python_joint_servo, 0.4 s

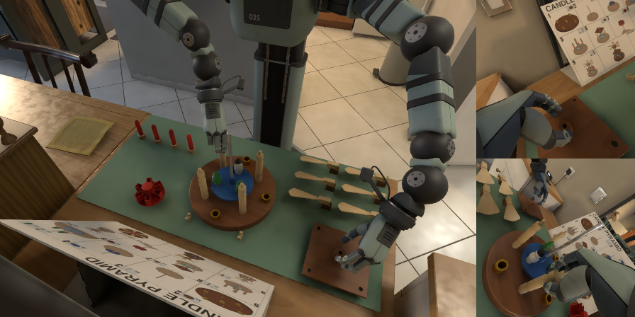R joints 109 19 61 109 40 28 -36, 514 6 115, 11 3 -99, 86 49 12, 6, tips 11 28 104, 19 50 105, 5 45 105, -9 37 47. L joints 97 39 28 50 -11 -30 -25, 660 348 68, -1 -45 -89, -100 1 0, 33, tips 12 -16 104, 20 -62 105, 5 -62 106, -8 -34 55. Torso joints 728. Base. Camera 968 244 646, -61 -25 -75, -36 93 -2
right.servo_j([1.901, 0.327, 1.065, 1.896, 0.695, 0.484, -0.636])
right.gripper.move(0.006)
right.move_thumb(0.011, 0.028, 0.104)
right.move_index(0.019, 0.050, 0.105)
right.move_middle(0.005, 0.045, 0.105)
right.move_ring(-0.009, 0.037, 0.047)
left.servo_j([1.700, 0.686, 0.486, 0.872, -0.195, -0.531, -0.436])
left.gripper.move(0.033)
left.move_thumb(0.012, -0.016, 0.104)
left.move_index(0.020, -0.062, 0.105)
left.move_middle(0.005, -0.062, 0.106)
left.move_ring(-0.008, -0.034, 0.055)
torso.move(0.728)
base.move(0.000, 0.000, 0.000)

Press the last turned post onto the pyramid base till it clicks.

right.servo_j([1.907, 0.331, 1.067, 1.907, 0.701, 0.486, -0.629])
right.gripper.move(0.000)
right.move_thumb(0.013, 0.038, 0.101)
right.move_index(0.019, 0.043, 0.103)
right.move_middle(0.005, 0.042, 0.103)
left.servo_j([1.707, 0.689, 0.483, 0.881, -0.194, -0.527, -0.438])
left.move_thumb(0.012, -0.017, 0.104)
left.move_middle(0.005, -0.062, 0.105)
